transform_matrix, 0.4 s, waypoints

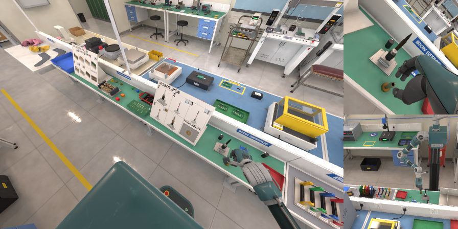R 453 -146 84, 0 1 -100, 98 17 1, 23, tips 15 27 124, 24 66 125, 6 65 125, -10 41 60, -22 40 54. Base. Camera 114 37 757, 49 34 -80, 56 -83 0
matrix: -0.173 0.985 0.004 0.453 0.985 0.173 0.010 -0.146 0.009 0.005 -1.000 0.084; gripper: 0.023; thumb: 0.015 0.027 0.124; index: 0.024 0.066 0.125; middle: 0.006 0.065 0.125; ring: -0.010 0.041 0.060; little: -0.022 0.040 0.054
base: 0.000 0.000 0.000

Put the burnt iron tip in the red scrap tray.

matrix: -0.067 0.998 -0.002 0.471 0.998 0.067 0.007 -0.131 0.007 -0.001 -1.000 0.165; middle: 0.006 0.066 0.125; ring: -0.010 0.041 0.065; little: -0.022 0.040 0.058
